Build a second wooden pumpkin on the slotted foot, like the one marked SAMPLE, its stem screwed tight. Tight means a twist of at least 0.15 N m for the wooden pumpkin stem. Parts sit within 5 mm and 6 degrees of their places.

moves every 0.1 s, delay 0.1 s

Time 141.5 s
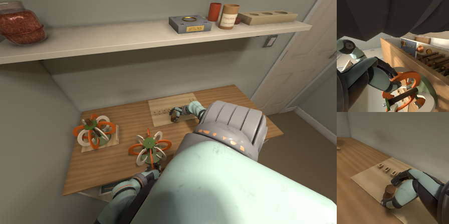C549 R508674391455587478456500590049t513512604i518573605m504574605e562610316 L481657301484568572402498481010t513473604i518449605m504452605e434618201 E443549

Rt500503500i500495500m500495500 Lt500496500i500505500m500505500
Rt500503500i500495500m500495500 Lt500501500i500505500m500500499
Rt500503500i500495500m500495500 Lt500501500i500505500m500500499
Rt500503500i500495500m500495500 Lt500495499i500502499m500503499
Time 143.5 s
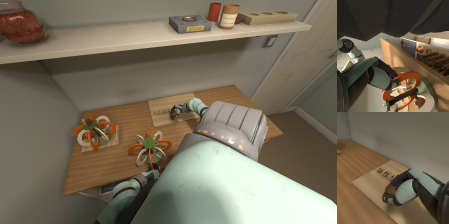C549 R508667391455587478456500590019t513522604i518554606m504554605e566608316 L481657301484568572402498481001t513470605i517456605m504456606e433618201 E443549

R500498499t501511497
hold
Rt501512497i500491497 Li500507497m500508496
R497494495500496500500
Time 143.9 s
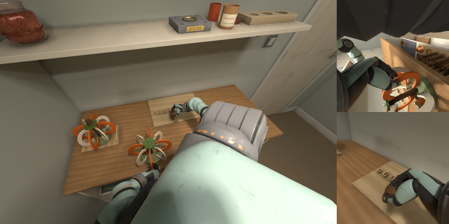C549 R508666391455587478456500590019t513522604i517553605m504553605e566608316 L481657301484568572402498481001t513470605i517456605m504456606e434618201 E443549

R494489490500492500500t501513497
R491483484500487500500
R488478478500481500500t501514496i499490497m500496498
R486473473501477500500
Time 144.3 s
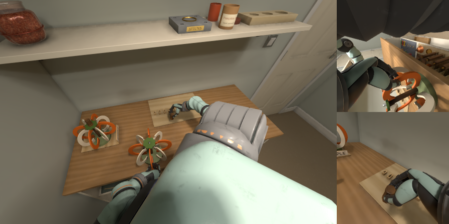C549 R506662387458587473446500584019t513522604i518553605m504553605e568606317 L481657301484568572402498481001t513470605i518456605m503457606e433618201 E443549

R484469469501475500500
R484468467500474500500
R484468465500473500500e505488511
R483469465500473501500
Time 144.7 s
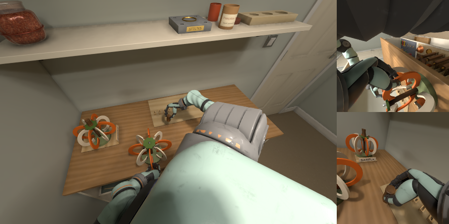C549 R500650374471588461420499559018t513522604i517553605m503553605e573601320 L481657301484568572402498481001t513470605i518456605m503457606e433618201 E443549

R483471465499473501500
R482473466499473500500
R481474467500473501500
R480476467500473501500
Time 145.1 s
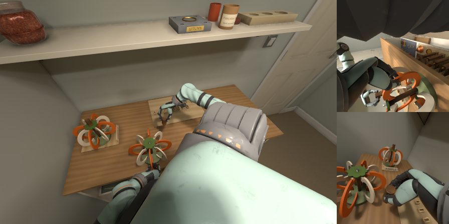C549 R493638358488588454403499523018t513522604i517553606m503553605e574595326 L481657301484568572402498481001t513470605i518456605m503457606e433618201 E443549

R479477467500473501500
R478478468500473501500
R478480469499474500500e474496523
R480485471499474500500
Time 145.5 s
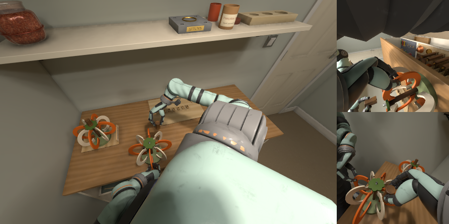C549 R485629344507588453402498482018t513522604i517553606m503553605e567591335 L481657301484568572402498481001t513470605i518456605m503457606e434618201 E443549

R481491472500474501500 Lt502486495i499506498m501508495
R484499476500475501500
R488506480500476501500
R492510484500479501500
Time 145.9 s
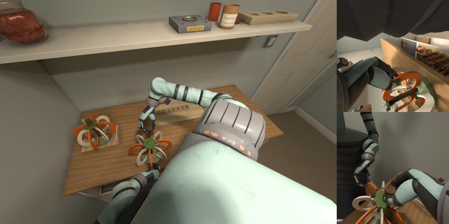C549 R478626332524588460416498445018t513522604i517553606m503553605e554591343 L481657301484568572402498481001t513470605i518456605m504457605e434618201 E443549

R495513488500484501500
R497512492500489501500
R498510495500493500500
R499506497
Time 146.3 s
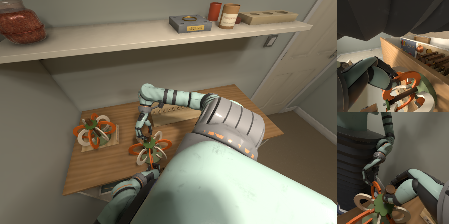C549 R475632328533588467433496426018t513522604i517553606m503553605e545593345 L481657301484568572402498481001t513470605i518456605m504457605e434618201 E443549

hold
hold
hold
R502499500
R503499501500499500500
